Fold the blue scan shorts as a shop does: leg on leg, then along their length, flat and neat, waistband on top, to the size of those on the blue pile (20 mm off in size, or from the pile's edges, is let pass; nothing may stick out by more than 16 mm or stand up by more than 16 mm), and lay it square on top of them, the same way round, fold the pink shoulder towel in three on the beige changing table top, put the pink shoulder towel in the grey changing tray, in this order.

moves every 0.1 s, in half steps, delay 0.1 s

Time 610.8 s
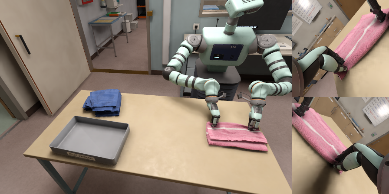C537 R583657396499598483491483402005t513528605i518544606m503547605e533624480 L627657387495599484529517594003t513472606i518456606m504455606e703633447

Rt507544471i497470481m501486492 Lt507453469i496530481m501517490
hold
Rm499487493 Li497529481
hold
Rt507543471i497469480m500486492
R497502499 L500500500
R499500498 L499498498
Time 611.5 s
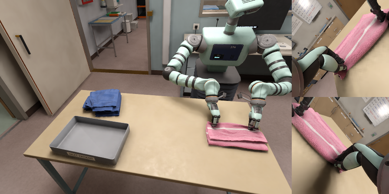C537 R583657396499599483491483402001t513531605i518544606m504545605e534624480 L627657387495599484529517594000t513469605i518458605m503457605e703633447

R499494496 L499494496
R497488492 L498488494
R496482489 L499482490498500501500
R498476488 L498476488
R498472488 L498472488
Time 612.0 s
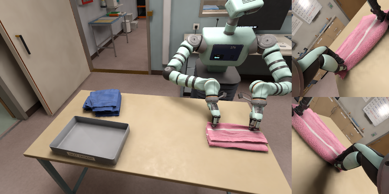C537 R583655394499599483491483402001t513531605i518544606m504545605e534622479 L626655385495599484529517594000t513469605i518458605m503457605e702632446

R498470488 L498472488
R498474488 L499476490
R497480492 L499480492
R498484494 L500486494
R499488498 L501490497
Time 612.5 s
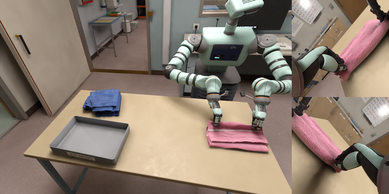C537 R582649390499599483492483402001t513531605i518544606m504545605e535619476 L626649382495598484529517594000t513469605i518458605m503457605e700628444

R500494500
L501496502
hold
hold
R502500506 L502500506
R502506512 L503506509
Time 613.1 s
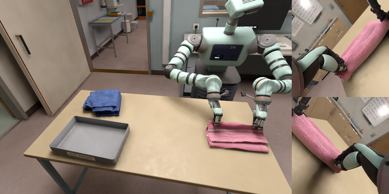C537 R582648389499599483491483402001t513531605i518544606m504545605e535618476 L626648381495598483529517594000t513469605i518458605m503457605e700628443

R504514518 L504514518
R506518523 L506520523
R505522526499500503500 L507522525499500498500
R505522526 L506520523
R505514520 L505514520
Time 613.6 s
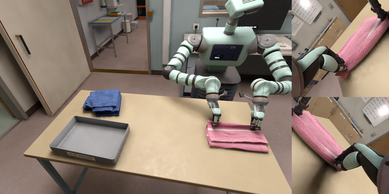C537 R583653394498598483491483402001t513531605i518544606m504545605e534622479 L627653385495598483529518594000t513469605i518458605m503457605e702631446

R504508511 L503508514
R502502506 L502504506
L501500502
hold
hold
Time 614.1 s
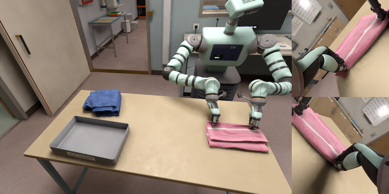C537 R583655397498598483492482402001t513531605i518544606m504545605e533624480 L627655388495598483529517594000t513469605i518458605m503457605e703633447

R501496504502500499500t507542473i497469481 L502496506t507456471i496529482
R500496506t504532483i498479488m500493495 L503496508502500499500t504467481i498519489m501508494
R501496508t501507496i500500498m500506499 L502496506t501492495i500496499m500493499
R503496508502500499500t500488500i500517500m500515501 L500496506503500501500t500512499i500487499m500486499
R503496508t500485500i500518499m500516501 L501494508t500516499i500481499m499483500
R502494506502500499500t500483501i499517499m500513501 L503494508502500499500t500518500i499481499m500483501
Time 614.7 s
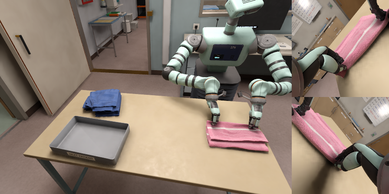C537 R583655398498599484491484402007t513531604i518549606m504551604e533623480 L628655389495599485529516594004t513469604i518453605m504451604e703634447

R500494506t500492500i500506499m500505500 L503496508t500509500i500490500m500492501
R500496506502502499500t500498500m500501500 L501496508502500499500t500502500i500498500m500498500
R501496508i500498500m500499500 Li500502501m500502500
R503494508502500499500 L502494506
Rm500499500
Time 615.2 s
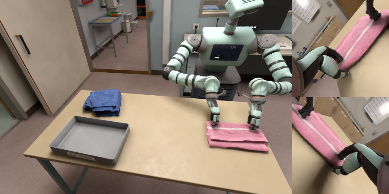C537 R583655399499599486490486402033t513517604i518562605m504563605e532623480 L628655390496599486529514595034t513484604i518438605m503438605e703634447

hold
hold
R501488502502500499500 L501488502503500501500
R500478500504500501500 L501478502506500500500
R499470498507500502500 L499470498508500497500
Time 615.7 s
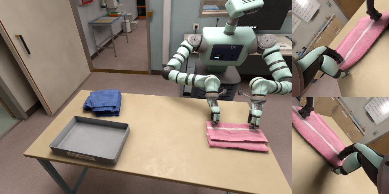C537 R584653400499599487491487401032t513517604i518562605m504562605e532623480 L628653391496599488529513595032t513483604i518438605m503439605e703633447

R500466494508498499500 L497466492509500497500e483470482
R497474480510498499500 L495472479509500497500
R493484468508500499500 L493482467509500497500
R494490470506500500500 L493492468
R497494480 L497496478502500499500
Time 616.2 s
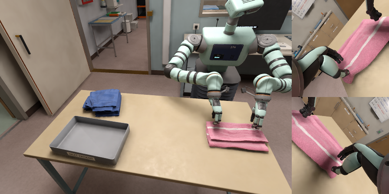C537 R582648394500600496491496400032t513517604i518562605m504562605e535617476 L627647385499600497529504596032t513483604i518438605m503439605e698626443

R499494492 L499496492
R502496499500500500500 L502494499500500500500
R501496502
hold
Lt500499500i500501500m500501500
L500498500t500497500i500503499
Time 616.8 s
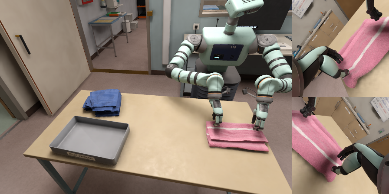C537 R582647392500600497492497400032t513517604i518562605m504562605e537616474 L626647383499600497529503596032t513483604i518438605m503439605e696625442

L501498496t501488498i500509498m500504499
L500496489t500499500i500501500m500501500
L502496482t500492498i500505499m500503499
L502498476502498499500t499505501i500496501m500499501
L503498472
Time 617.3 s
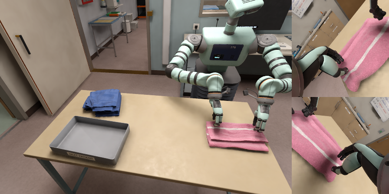C537 R582647392500600497492497400032t513517604i518562605m504562605e537616474 L626647380499600498529503596023t513477603i518443605m503441605e695624441

L502498470m500498501
L502500470500500500500
L502500474502498499500
L501500478
L502504482
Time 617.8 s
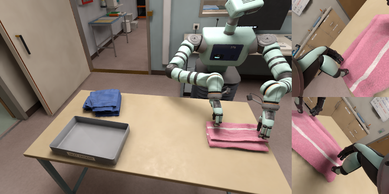C537 R582647392500600497492497400032t513517604i518562605m504562605e537616474 L627648371500600500528500596029t513481604i518440605m503440605e691620440

L502510487500500500500
L500518489
L501522491502500499500
L501522496
L502518499
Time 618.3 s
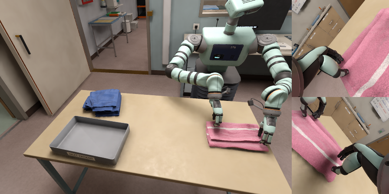C537 R582647392500600497492497400032t513517604i518562605m504562605e537616474 L627653367500600501528499596029t513481604i518440605m503440605e687619440

L503510501
L501504502
hold
hold
L502498506t500497500i500503500m500503500
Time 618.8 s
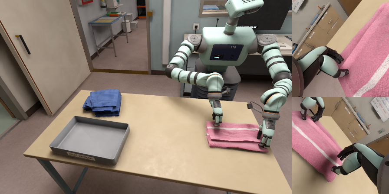C537 R582647392500600497492497400032t513517604i518562605m504562605e537616474 L627656366500600501528499596029t513482604i518440605m503440605e686620440

L503498509t500495500i500505500m500505500
L503498509m500505500
L503498509t500496500i500505500m500506500
L501498510t500496500i500505500m500506500
L501498508i500505500m500506500
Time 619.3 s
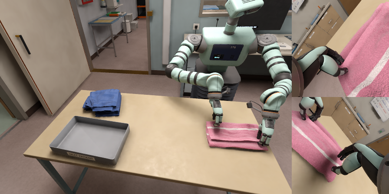C537 R582647392500600497492497400032t513517604i518562605m504562605e537616474 L627656368500600501528499596018t512476604i518446605m503446606e688621440

L503498508t500497501i500506500m500506500
L503498509502500499500t500496500i500506499m500506499
L503498509t500496500i500506499m500506499
L503498509t500495500i500506500m500506500
Lt500495500m500505500
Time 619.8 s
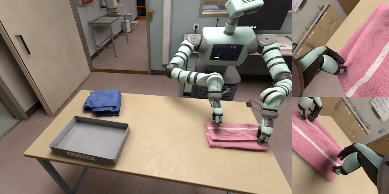C537 R582647392500600497492497400032t513517604i518562605m504562605e537616474 L627656369500600502528498596006t513472605i518452606m503455605e689622441

Lt500495500i500507499m500505500
Lt500494500i500509498m500506500
Lt500496499i500506498m500502499
Lt502479492i498517494m501508496
Lt505463480i496526486m502514491
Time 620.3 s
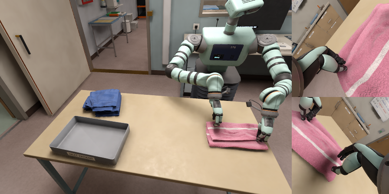C537 R582647392500600497492497400032t513517604i518562605m504562605e537616474 L627656370501600502528498596001t513470606i519455606m503458606e689622441

Lt507455470i495531480m502518489
hold
Lm502515490
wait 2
L501494504
L503490508
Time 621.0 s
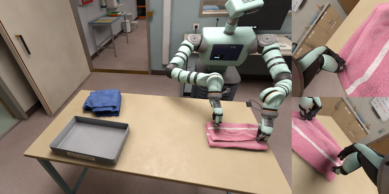C537 R582647392500600497492497400032t513517604i518562605m504562605e537616474 L628656370501600502528498596000t513468605i519457606m503462605e689622441

L502484512
L503480516
L504476518
L504476518502500499500
L503482514
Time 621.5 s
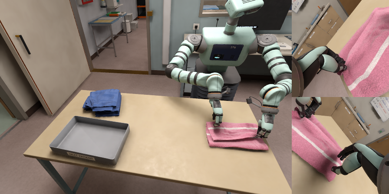C537 R582647392500600497492497400032t513517604i518562605m504562605e537616474 L628653372500600502528498596000t513467605i519457606m503463605e691622441

L503488509
hold
hold
L501496502
hold
hold
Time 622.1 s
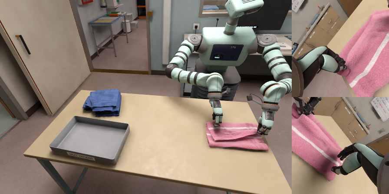C537 R582647392500600497492497400032t513517604i518562605m504562605e537616474 L628650374501600503528497596000t513467605i519457606m503463605e692622441

hold
L501496504
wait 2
R501498502 L501494504
R501502502 L500492506
R501506502 L499486509502502499500
R501508502 L498480511
R501512502 L498476511
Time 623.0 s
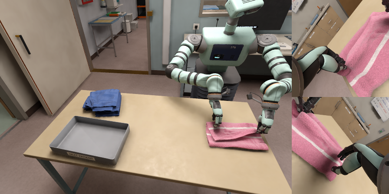C537 R582649392500600497492497400032t513517604i518562605m504562605e537617474 L628649375501600504528496596000t513467605i519457606m503463605e692621440

R501516504500502500500 L496472512502500499500
R501516504 L495470510
R501516502 L494468506504500499500
R501514502 L494470500504500499500
R501512502 L494472494504500499500
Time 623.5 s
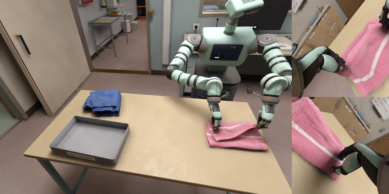C537 R582654392500600497491497400032t513517604i518562605m504562605e538619475 L627641377502600506528494596000t513467605i519457606m503463605e691618439

R501510502 L493476492504500499500
R501506502 L494482494
R501502502 L496488495
R501500502 L499492498500500500500
L500494500
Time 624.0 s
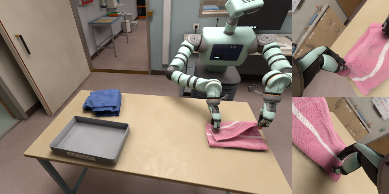C537 R582656392500600497491497400032t513517604i517561605m504561605e538621475 L625637375503600508528491596000t513467605i519457606m503463605e686613438

Ri500500501
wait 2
L503498501
Ri501501500 L502500499502500499500
L502502495
Rm499501500 L502504493502500499500
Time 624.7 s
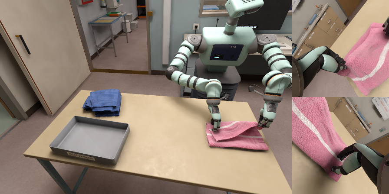C537 R582656392499600497491497400031t513517604i518561606m504561605e538621475 L625638374503600509528491596000t513467605i519457606m503463605e686613438

L501510491502500499500
L502514487503500501500
L504516486504500501500
L504518486504498499500
Ri500501499m500501501 L502518489504498499500
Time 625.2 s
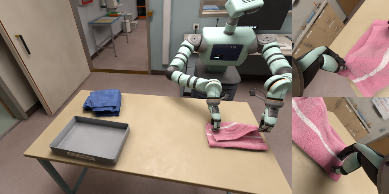C537 R582656392499600497491497400031t513517604i518561606m503562605e538621475 L625641371503599512528488595000t513467605i519457606m503463605e683612438

L503518490504500499500
L503520490
L503520490502500499500
Rm501501500 L504520494
Rt500499500 L503518497502500499500
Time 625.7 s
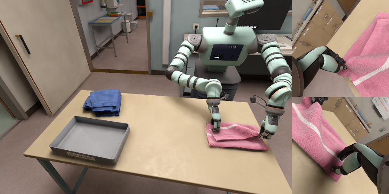C537 R582656392499600497491497400032t513517604i518562605m503561605e538621475 L626648367504599515527484595000t513467605i519457606m503463605e679610438

Ri499500501 L503514497
L502510499502500499500
L503506501
L503502503
L501500504
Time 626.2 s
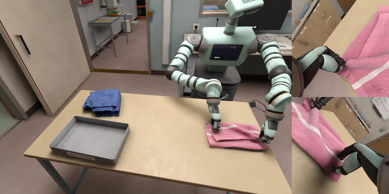C537 R582656392499600497491497400032t513517604i517561605m504562605e538621475 L626652365505598517527482595000t513467605i519457606m503463605e676610439

Rm499500501
hold
hold
Ri501500500
Rm500501500
L502496506
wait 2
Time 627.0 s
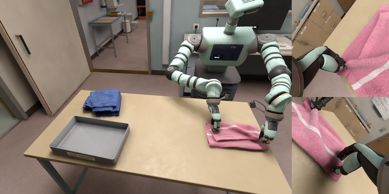C537 R582656392499600497491497400032t513517604i518561605m503561605e538621475 L626653365505598517527482595000t513467605i519457606m503463605e676610439

hold
Ri500502500m500502500
R503494501
R503488501e499490496
R501482502t500499500
R500480500 L504496505
R499480496497500499500i500499500
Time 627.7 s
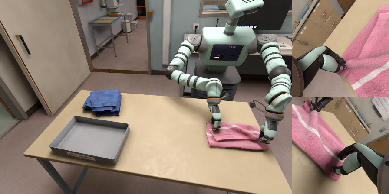C537 R582655392500600497491497400034t513517604i518563605m503563605e537619475 L626653365505598517527482595000t513467605i519457606m503463605e676610439

R497484492m500499500
R495490487500500500500
R493494479
R491496474
R490496472
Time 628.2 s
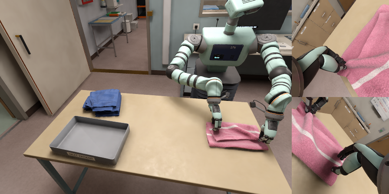C537 R581652388500600496491496400033t513516604i518562605m503562605e539617473 L626653366505598517527482595000t513467605i519457606m503463605e677611439

R491496474
R492496477
R496498482
R497506491
R498512494
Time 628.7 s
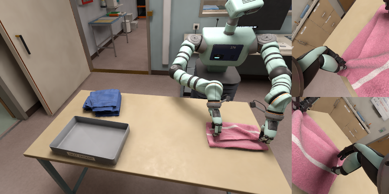C537 R578652381500600497491497400033t513516604i518562605m503562605e543616470 L626653365505598517527482595000t513467605i519457606m503463605e677611439

R499514496
R499514498
R500510500
R501504502
Rt500501500i500501500
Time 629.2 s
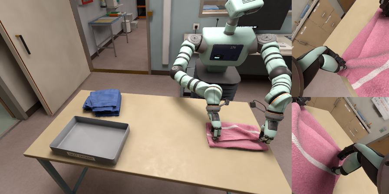C537 R578656379500600496491496400034t513516604i518562605m503562605e544617470 L626653366505598517527482595000t513467605i519457606m503463605e677611439

L501498504
hold
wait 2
R501494502t500499500i499503500m500502500
R503490501502500499500
R504482499504500501500i499503500
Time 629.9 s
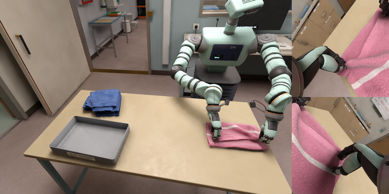C537 R578656379500600497491497400035t512516604i518563605m503563605e544617470 L626653366505598517527482595000t513467605i519457606m503463605e677611439

R505474496507500502500i500502500
R510476492515500499500i501500500
R518480485520502497500
R521488482520502497500
R522492484516500499500
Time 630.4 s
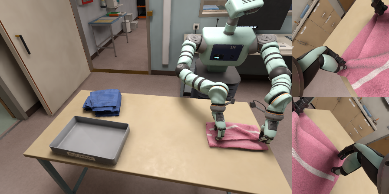C537 R581651376501600510490510401037t512515604i518565605m503564605e551612465 L626653365505598517527482595000t513467605i519457606m503463605e677611439

R518494492511500500500
R512494498504502501500
hold
R499496504500500500500
hold
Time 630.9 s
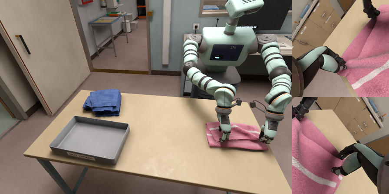C537 R584651374502599517490517402037t512515604i518565605m503564605e562607460 L626653365505598517527482595000t513467605i519457606m503463605e677611439

R501496504
hold
hold
R503496508
R506498513
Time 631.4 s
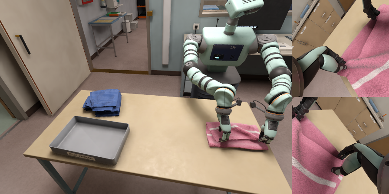C537 R584651374502598517490517402037t512515604i518565605m503564605e562607460 L626653365505598517527482595000t513467605i519457606m503463605e677611439

R512500517
R514502521
R511504519
R508508518
R505508513
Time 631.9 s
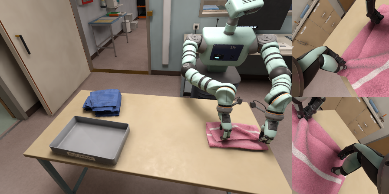C537 R587652377502599517490517402037t512515604i518564605m503564605e559609461 L626653365505598517527482595000t513467605i519457606m503463605e677611439

R501504508
R499502504
hold
hold
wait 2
R498496505
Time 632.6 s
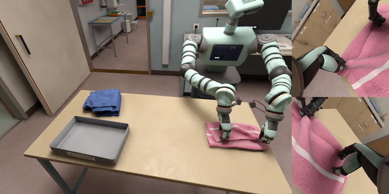C537 R587654378502599517490517402037t512515604i518564605m503564605e558611462 L626653365505598517527482595000t513467605i519457606m503463605e677611439

R495496504
R493496505
R491496505
R489496504500502500500
R489496504
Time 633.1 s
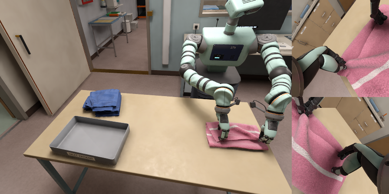C537 R585654379502599517490517402037t512515604i518564605m503564605e557611463 L626653365505598517527482595000t513467605i519457606m503463605e677611439

R489496506
R491496505
R491496505
hold
R497496503
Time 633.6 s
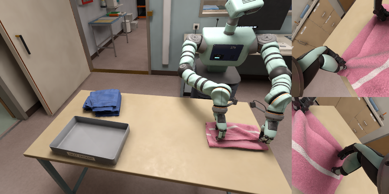C537 R582654379502598517489517402037t512515604i518564605m503564605e555611463 L626653365505598517527482595000t513467605i519457606m503463605e677611439

hold
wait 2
R501498504
hold
R499500504
R499500503
